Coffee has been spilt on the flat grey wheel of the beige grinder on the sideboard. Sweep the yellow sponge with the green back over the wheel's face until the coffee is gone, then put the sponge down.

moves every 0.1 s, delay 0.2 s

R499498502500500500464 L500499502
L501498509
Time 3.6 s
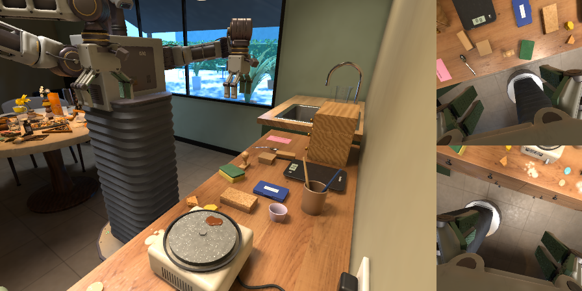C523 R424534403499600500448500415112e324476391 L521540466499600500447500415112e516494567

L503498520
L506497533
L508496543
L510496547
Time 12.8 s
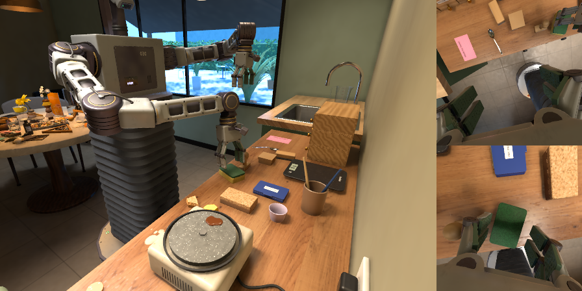C523 R516601442510598485418500442076e418542406 L531537517499600500447500415112e507499613

R500511498
hold
hold
R499498500500500499473
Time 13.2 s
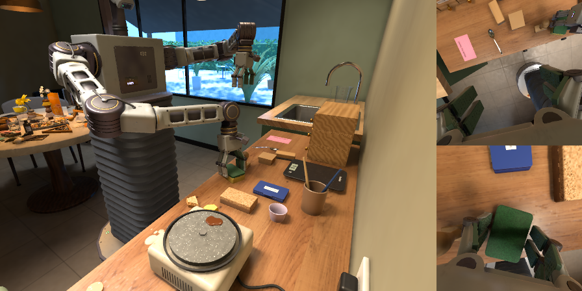C523 R516607441511598484419500442076e418544407 L531537517499600500447500415112e507499613

hold
hold
hold
R498500499
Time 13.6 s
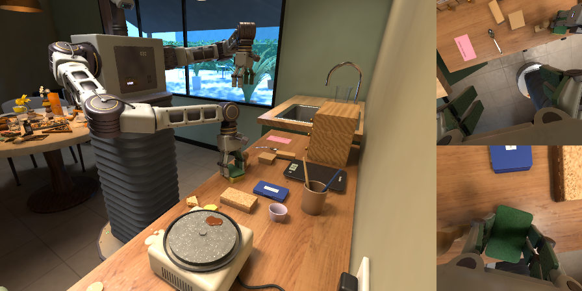C523 R517607441512598484419500442051e418544407 L531537517499600500447500415112e507499613

hold
hold
R498487498
R498471496
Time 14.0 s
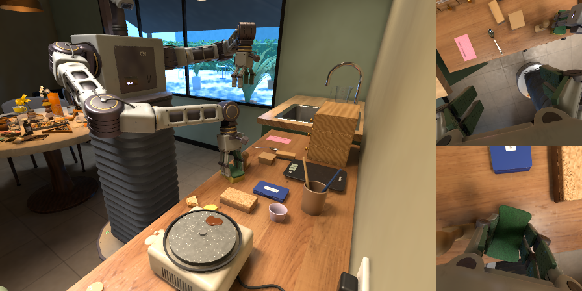C523 R517607441512598484419500442050e418544407 L531537517499600500447500415112e507499613

R498453494
R497443492
R495440485500499500500
R494444476500498500500
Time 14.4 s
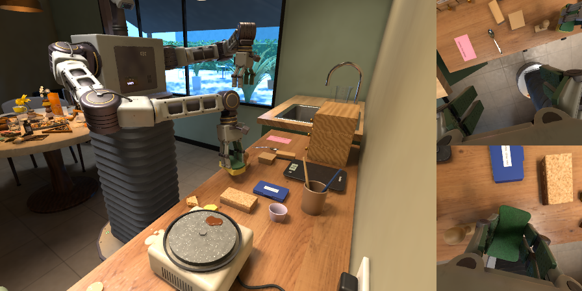C523 R516591439512598484419501442050e418537403 L531537517499600500447500415112e507499613

R491458461500497501500
R489472449500496501500e482489483
R487486441500496500500
R486495439500496500500
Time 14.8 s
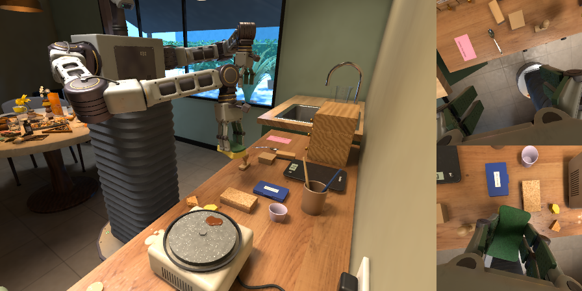C523 R514573424512598484421500438050e413529395 L531537517499600500447500415112e507499613

R486499438500496500500
R486499439500496500500
R486499439500497500500
R486499439500497500500
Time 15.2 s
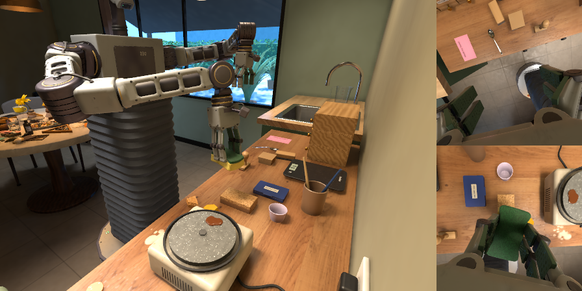C523 R509572398513598486425500434050e402527388 L531537517499600500447500415112e507499613

R486500439499496500500
R486502440499496500500
R487504443499497500500
R488505448500498499500
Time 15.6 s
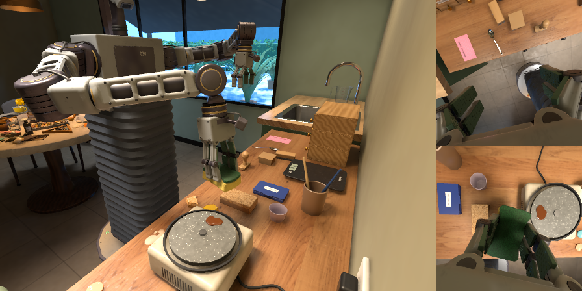C523 R505573373513598486429500430050e396525385 L531537517499600500447500415112e507499613

R491504460
R493503473
R496501487499500500500
hold
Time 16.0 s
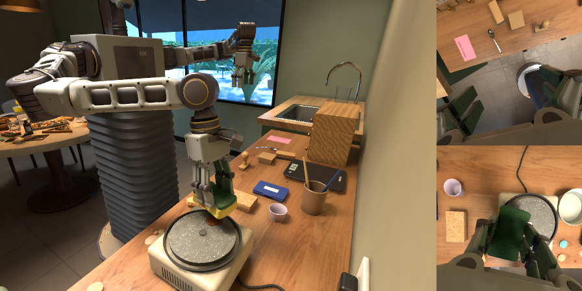C523 R502576355514598487430501428050e394524384 L531537516499600500447500415112e507499613

hold
hold
R499498501
hold
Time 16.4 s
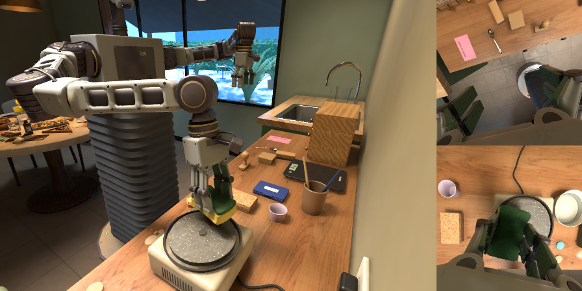C523 R501576354513598487430500428050e394524384 L531537517499600500447500415112e507499613

hold
R500498501
hold
hold
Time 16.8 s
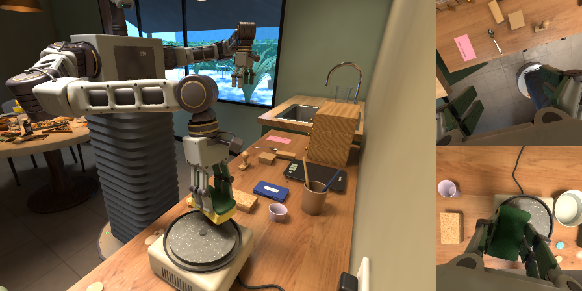C523 R502576354514598487430500428050e394524384 L531537517499600500447500415112e507499613

hold
R498519500
R497536499
R496531497
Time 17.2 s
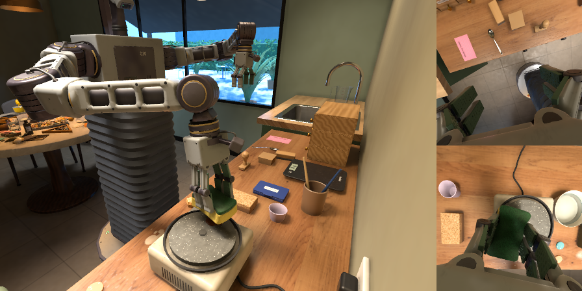C523 R502578353514598487430500428050e394525384 L531537517499600500447500415112e507499613

R496510494
R492501488
R489501481
R483501476
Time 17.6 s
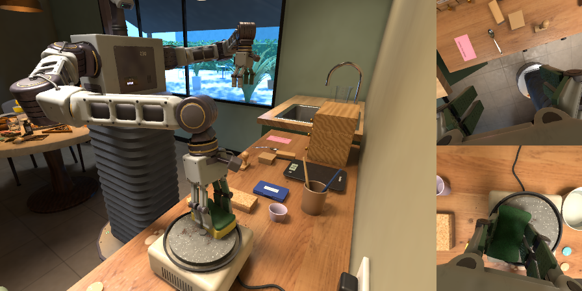C523 R501586351514598487430500428050e394528384 L531537517499600500447500415112e507499613

R477501473
R473501472499500500500
R474500475
R478501480 L498498500
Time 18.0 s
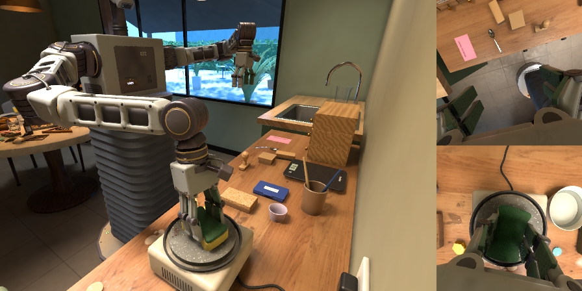C523 R494586341514598487430501428050e389527383 L531537517499600500447500415112e507499613

R486501487
R499500500
R510500512 L500499501
R517500520
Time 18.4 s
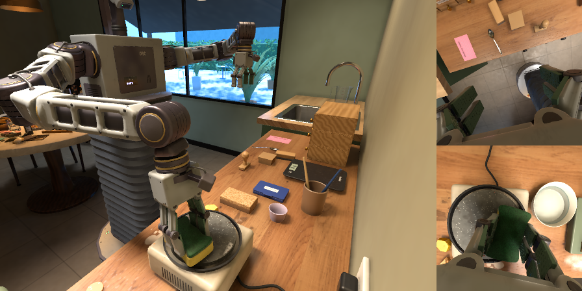C523 R489586336514598487431501428050e386527381 L531537516499600500447500415112e507499613

R521500523
R524500514
R528500503
R528499495 L500499501
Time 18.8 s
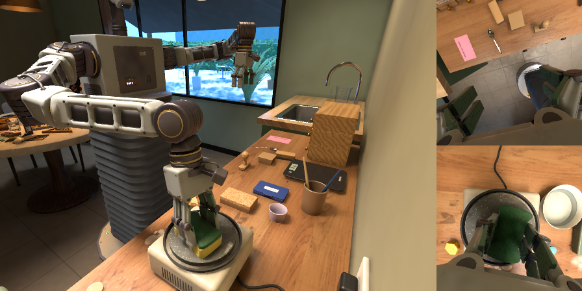C523 R496586342514598486430500428050e392527384 L531537516499600500447500415112e507499613

R526500492
R522500491 L499499500
R517500492
R505500497
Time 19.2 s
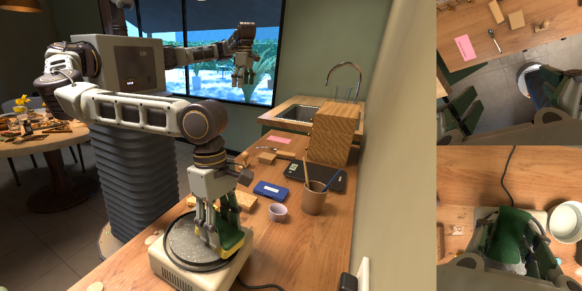C523 R508586339514598487431500428050e409524392 L531537517499600500447500415112e507499613

R491500504
R479499507
R473500510 L498498500
R470500512e466511485
